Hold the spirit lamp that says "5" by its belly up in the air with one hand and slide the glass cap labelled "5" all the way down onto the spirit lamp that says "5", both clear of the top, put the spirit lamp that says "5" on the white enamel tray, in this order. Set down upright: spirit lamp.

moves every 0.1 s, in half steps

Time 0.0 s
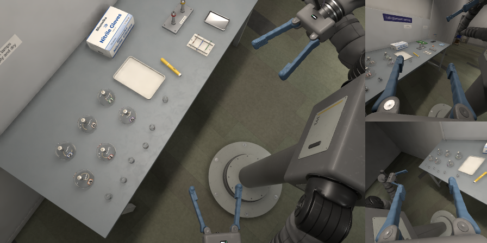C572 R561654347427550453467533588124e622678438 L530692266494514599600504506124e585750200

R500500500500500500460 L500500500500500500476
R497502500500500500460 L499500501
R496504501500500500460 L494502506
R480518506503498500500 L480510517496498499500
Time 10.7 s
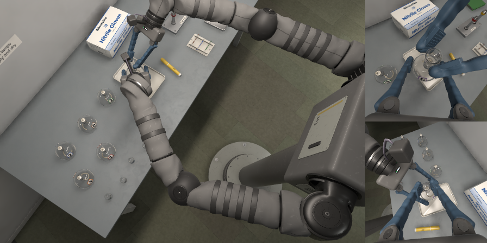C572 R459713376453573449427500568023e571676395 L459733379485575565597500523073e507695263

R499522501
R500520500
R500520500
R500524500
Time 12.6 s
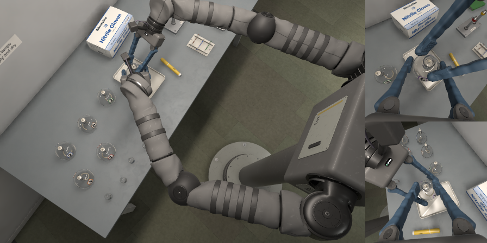C572 R459720376453572450427500568037e572680395 L459733379485575565597500523073e507695263

R518470521 L501500501
R531450537 L500500503
R545430551 L501500507500498500500
R551422556501498499500 L501504513
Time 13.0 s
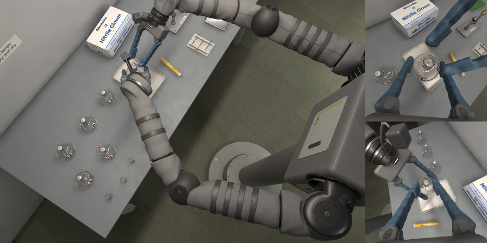C572 R464713381453573450427500569037e576679402 L459733380485575565597500523073e507695264

R545428551 L502518530500494500500
R535444538 L502538544500492500500
R523466523 L502572544500492500500
R511482514501500499500 L502596535501494501500
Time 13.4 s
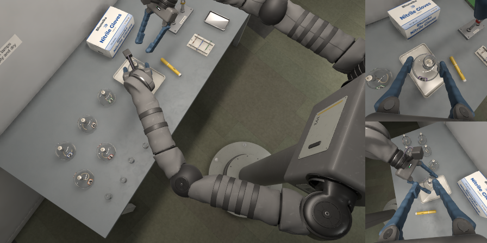C572 R471702389454573450427500568037e581674410 L460739386483575564596500526073e510697270

R504492504 L500600520
L500584508
L500556503
L500536500
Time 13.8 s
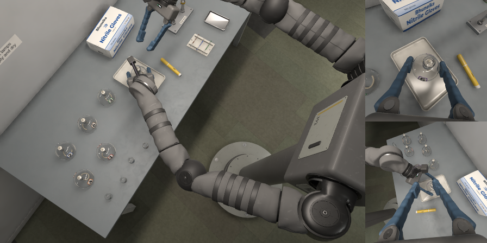C572 R471701389454574451427500568037e582673410 L460755388481574564596500528073e513705274

L499520499
L500514500
hold
hold
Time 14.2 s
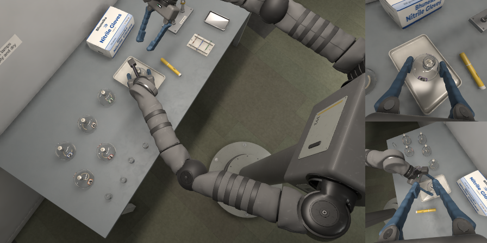C572 R471701389454574451427500568037e582673410 L460757388481574564596500528073e514706274

hold
L501502499500500500519
hold
hold
hold
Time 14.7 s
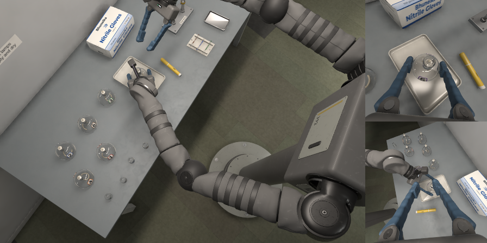C572 R471701389454574451427500568037e582673410 L460758388481574564596500528082e514706274

R501500501 L499500501
hold
L500498500
L500494500
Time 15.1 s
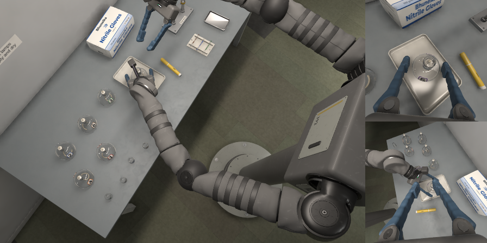C572 R471701389454574451427500568037e582673410 L460758388481574564596500528092e514706274

L501478496e497496494
L503452492e490486484
L507424479e480476466
L511404460e473468445
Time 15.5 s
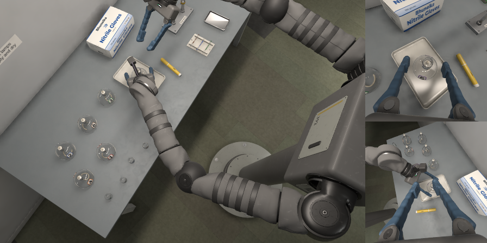C572 R471701389454574451427500568037e582673410 L460751387481574564596500528092e512704271

L517396446
L521396436
L520410441
L515430450
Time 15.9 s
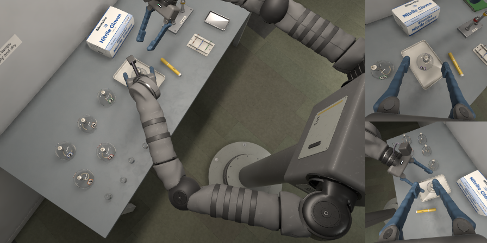C572 R471701389454574450427500568037e582673410 L463733377480574564596501529092e507698259

L510454467
L507474482
L503486492
hold
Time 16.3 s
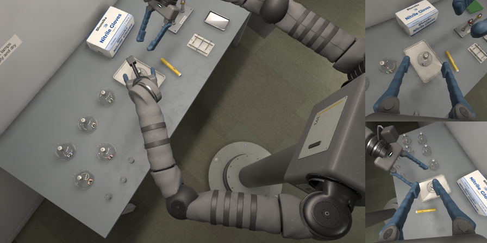C572 R471701389454574451427500568037e582673410 L464727372481574564596500528092e506695254

hold
hold
hold
hold
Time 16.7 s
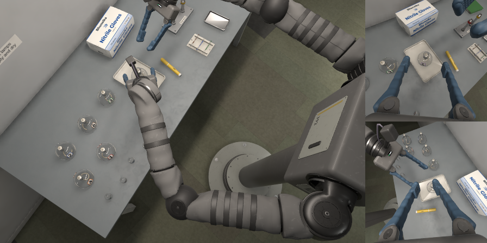C572 R471701389454574451427500568037e582673410 L464726372481574564596500528092e506695254

hold
hold
hold
hold
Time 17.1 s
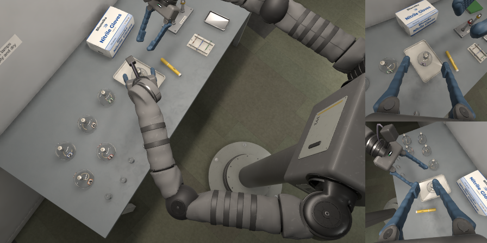C572 R471701389454574451427500568037e582673410 L464726372481574564596500528092e506695254

done
